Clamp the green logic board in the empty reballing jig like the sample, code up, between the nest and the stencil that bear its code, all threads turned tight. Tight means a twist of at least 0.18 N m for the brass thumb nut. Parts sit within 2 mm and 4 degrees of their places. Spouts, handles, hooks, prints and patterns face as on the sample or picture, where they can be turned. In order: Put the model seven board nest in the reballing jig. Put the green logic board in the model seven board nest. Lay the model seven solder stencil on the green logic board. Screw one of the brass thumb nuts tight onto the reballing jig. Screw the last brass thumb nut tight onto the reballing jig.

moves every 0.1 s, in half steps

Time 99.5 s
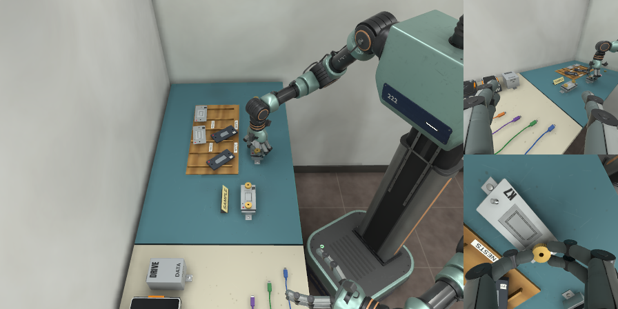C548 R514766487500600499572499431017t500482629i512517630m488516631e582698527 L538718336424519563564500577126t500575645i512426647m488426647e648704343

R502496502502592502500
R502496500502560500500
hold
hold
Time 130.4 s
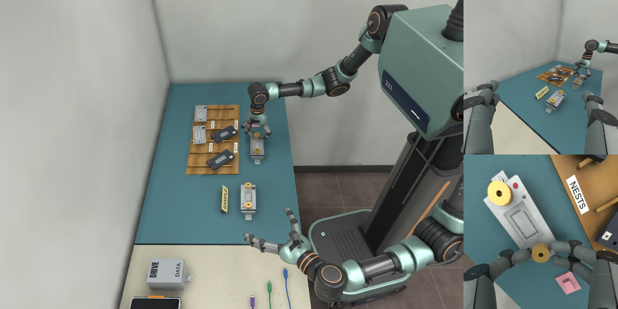C548 R515765509500600500408500540029t500477630i512523631m488523630e593706524 L515718373443519580582500558126t500575645i512426647m488426647e624704352

R502498502500384500500
R502498502500382500500
R502498502500380500500
R502498500500382500500
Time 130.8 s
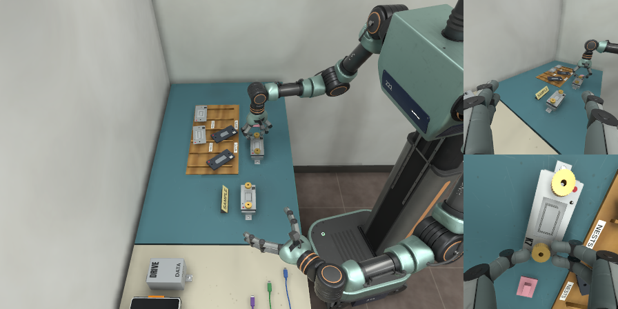C548 R515765509500600500408500460029t500477630i512522631m488523630e593706524 L515718373443519580582500558126t500575645i512426647m488426647e624704352

R502498500500382500500
R500498500500384502500
R500498502498384502500
R502498502500384500500
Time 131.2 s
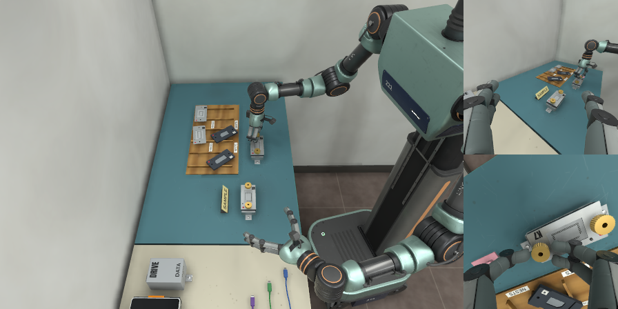C548 R514765509500600499468499405029t500477630i512522631m488523630e593706525 L515718373443519580582500558126t500575645i512426647m488426647e624704352

R502498502500384500500
R500498500500382500500
R500498500500380500500
R500498498500382502500
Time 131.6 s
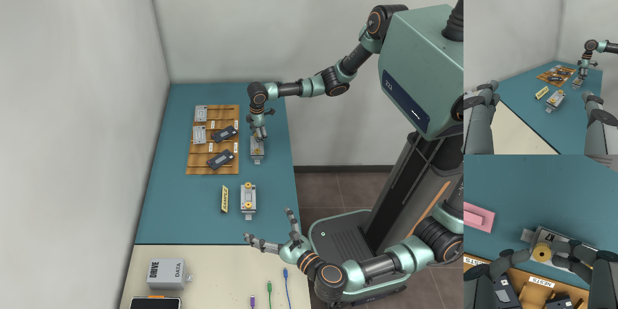C548 R514765510500600500548500412029t500477630i512522631m488523630e593706524 L515718373443519580582500558126t500575645i512426647m488426647e624704352

R502498498500384502500
R502498500500382500500
R502498500500382500500
R500498500500390500500
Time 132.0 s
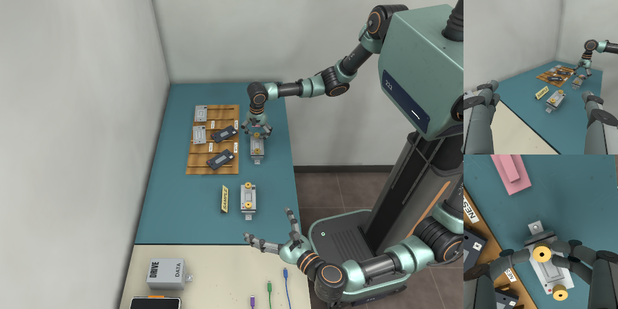C548 R514765509500600500597500476029t500477630i512522631m488523630e592706524 L516718373443519580582500558126t500575645i512426647m488426647e624704352

R502500500500428500500
R502498500500472500500
hold
hold
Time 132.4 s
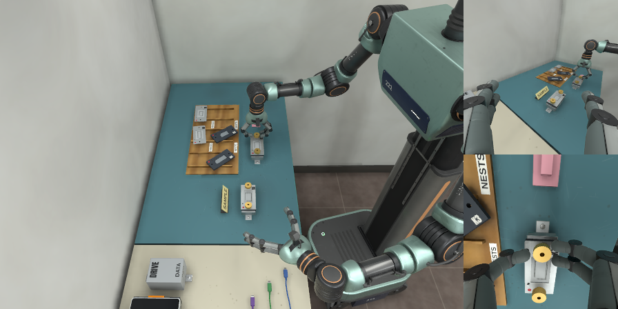C548 R514765509500600500600500508029t500477630i512522631m488523630e592706524 L515718373443519580582500558126t500575645i512426647m488426647e624704352

Rt500503500i500496500m500496501
R502498500500502500500t500504500i500495500
R502498500500504500500t500504500i500495500m500495500
Rt500503500i500495500m500495500
R502498500500504502500t500503500i500495500m500495500
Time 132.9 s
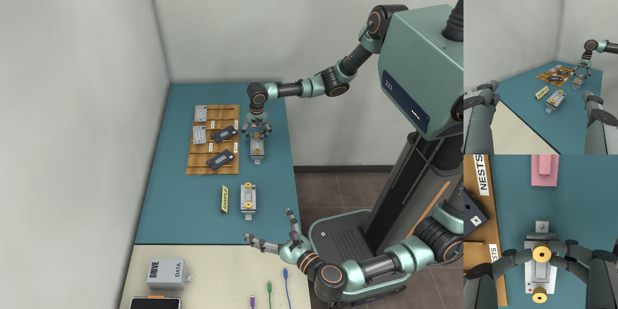C548 R514765509500600500600500506020t500480630i512518631m488518631e592706524 L515718373443519580582500558126t500575645i512426647m488426647e624704352

R502498500500506502500t500501499i500497499m500497499
R500498500500518500500t500509494i500492495m500492495
R500500500500536500500t500516489i500486492m500487492
R500498500500570500500t500518488i500484491m500485491
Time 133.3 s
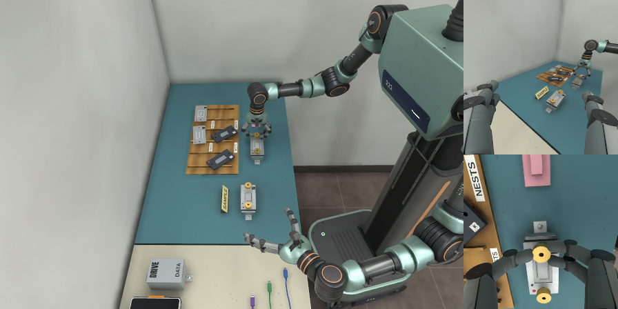C548 R514765509500600500600500493018t500482629i512517630m488517630e593706524 L516718373443519580582500558126t500575645i512426647m488426647e624704352

R500498502500598500500t500519489i500482491m500483491
R500498502500614500500t500519488
R500498502500616500500i500482490
R502498500500616500500m500482490
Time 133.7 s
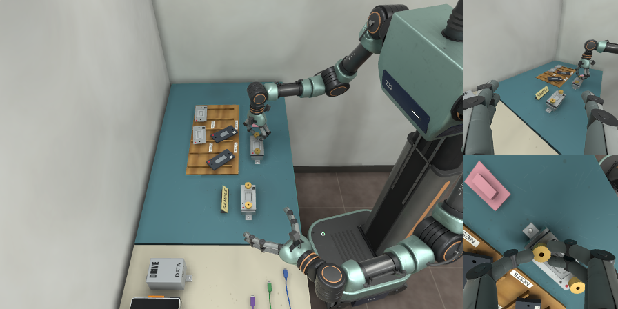C548 R514765510500600500568499427017t500482629i512517631m488517631e592706524 L516718373443519580582500558126t500575645i512426647m488426647e624704352

R502498500500616500500
R502498500500616500500
R502498500502620500500
R502498500502620500500
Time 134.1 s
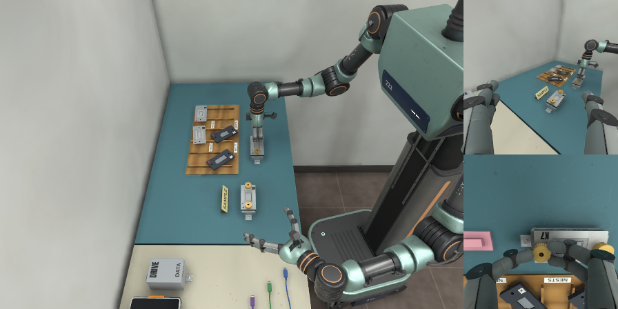C548 R515765510500600499493499400017t500482629i512517631m488517631e593706524 L515718373443519580582500558126t500575645i512426647m488426647e624704352

R502498500502618500500
R502498500500620500500
R502498500500620500500
R502498500500616500500
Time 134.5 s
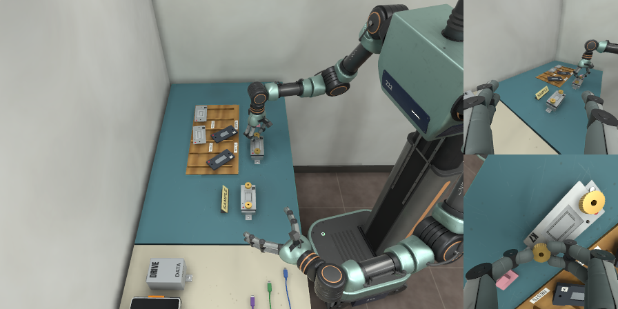C548 R515765510500600499421500438017t500482629i512517631m488517631e593706525 L516718373443519580582500558126t500575645i512426647m488426647e624704352

R502498498500618500500
R502498498500618500500
R500498498500618498500
R500498498500618498500
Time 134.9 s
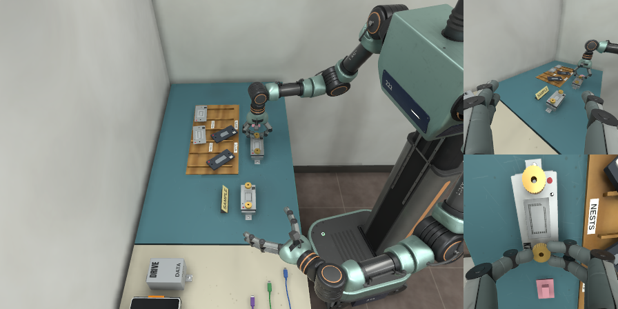C548 R515765509500600499401500516017t500482629i512516631m488517631e593706524 L516718373443519580582500558126t500575645i512426647m488426647e624704352

R500498498500618498500
R500498498500618500500
R500498498500618500500
R500498498500616500500
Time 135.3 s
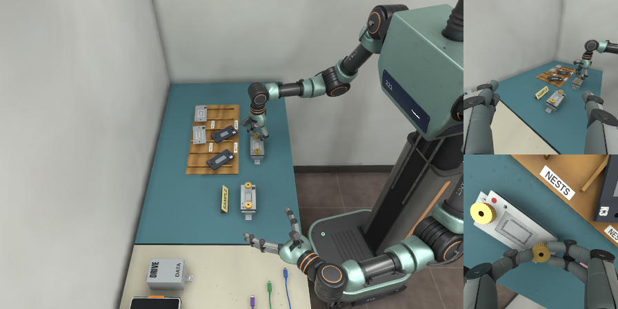C548 R515765509500600500446500584017t500482629i512517631m488517631e593706524 L516718373443519580582500558126t500575645i512426647m488426647e624704352

R500498500500618498500
R500498500498620498500
R500498500500620500500
R500498500500618500500
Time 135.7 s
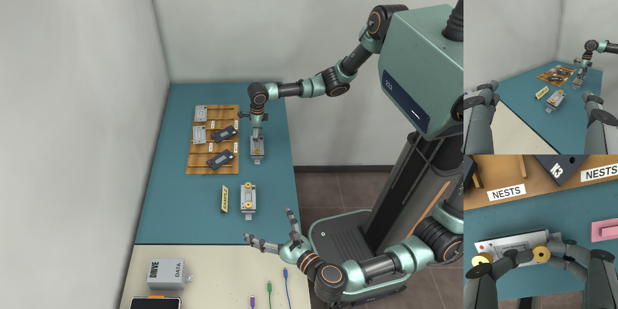C548 R515765509500600500526500597017t500482629i512517631m488517631e593706524 L515718373443519580582500558126t500575645i512426647m488426647e624704352

R500498500500618500500
R500498500498618500500
R500498500500608500500
R500498500500572500500
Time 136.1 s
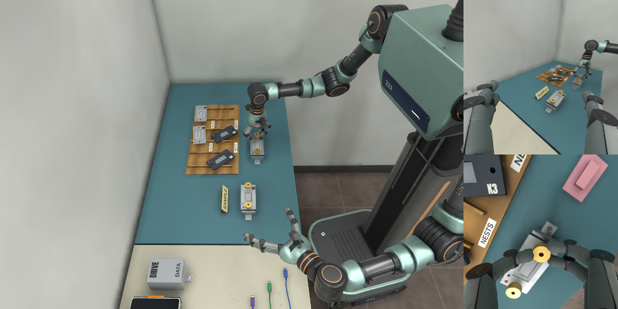C548 R514765509500600500588500547017t500482629i512517631m488517631e593706524 L516718373443519580582500558126t500575645i512426647m488426647e624704352

hold
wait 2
Rt500510495i500490495m500490495
Rt500501500i500499500m500499500
R500498500500496502500t500498500i500501500m500501500
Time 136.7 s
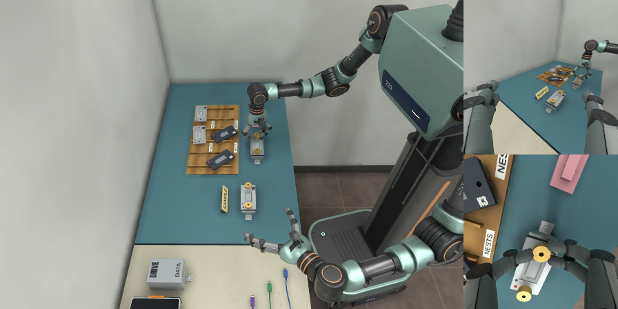C548 R514765509500600500593500536018t500481630i512517631m488517631e592706524 L516718373443519580582500558126t500575645i512426647m488426647e624704352

R500498500500490502500t500497500i500503500m500503500
R502500500500478500500t500496500i500504500m500504500
R502500500500462500500t500496500i500505500m500505500
R502498500500432500500
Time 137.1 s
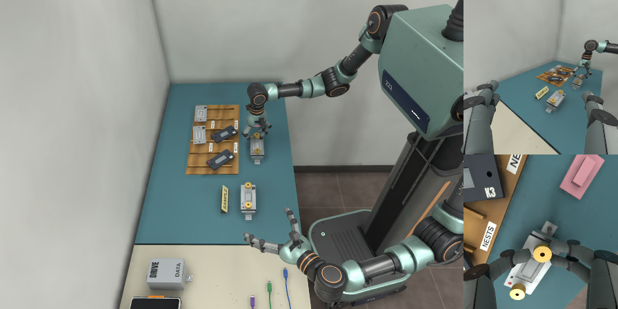C548 R514765509500600500584500554027t500477630i512522631m488521631e592706524 L515718373443519580582500558126t500575645i512426647m488426647e624704352

R504498502500402500500i500502499m500502499
R504498500498386500500
R504498500498382500500
R502498500500382500500
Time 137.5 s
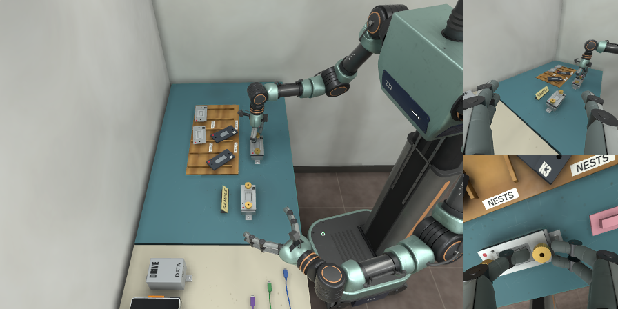C548 R514765509500600499520500598029t500476630i512523630m488523630e593706524 L516718373443519580582500558126t500575645i512426647m488426647e624704352

R502498500500384502500
R504498500500384502500
R504498502500384500500
R502498502500382500500
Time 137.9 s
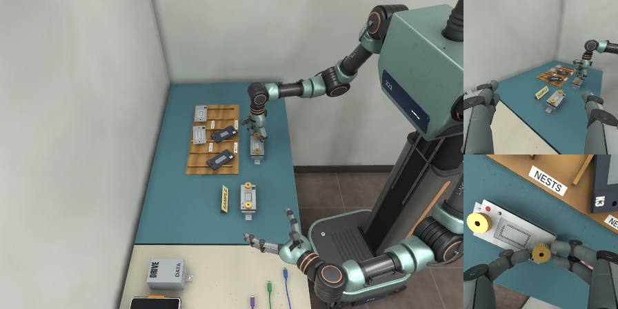C548 R515765509500600500442500582029t500476630i512523630m488523630e593706524 L516718373443519580582500558126t500575645i512426647m488426647e624704352

R502498500500382500500
R502498500500382500500
R502498500500384500500
R502498502498382500500
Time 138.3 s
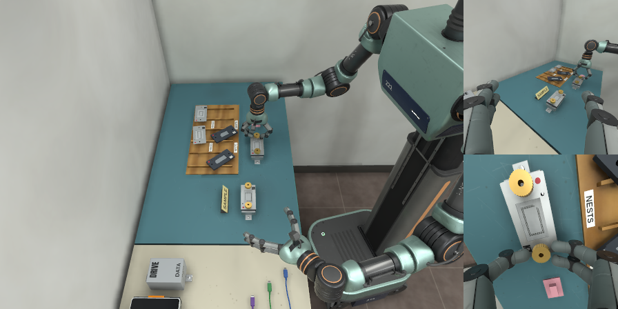C548 R515765509500600500401500512029t500476630i512523630m488523630e593706524 L515718373443519580582500558126t500575645i512426647m488426647e624704352

R502498502498384502500
R502498502500382502500
R502498502500382500500
R502498500500382500500
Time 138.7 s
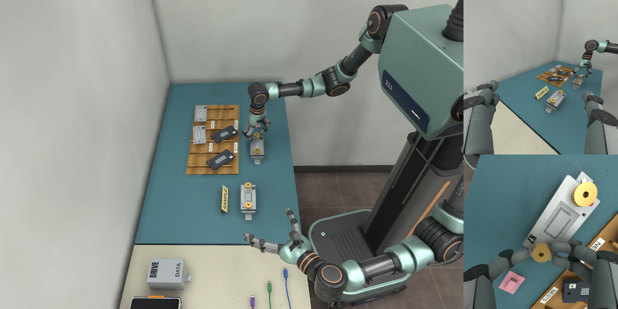C548 R515765510500600500424500435029t500476630i512523630m488523630e593706524 L516718373443519580582500558126t500575645i512426647m488426647e624704352

R500498500500382500500
R500498500500382502500
R500498502500384500500
R502498502500384500500
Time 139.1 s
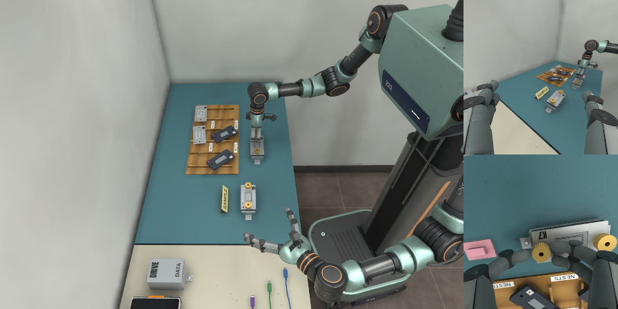C548 R514765510500600500497500400029t500476630i512523630m488523630e593706524 L515718373443519580582500558126t500575645i512426647m488426647e624704352

R502498500500384500500
R502500500500382502500
R500498500500382502500
R500498500500380500500
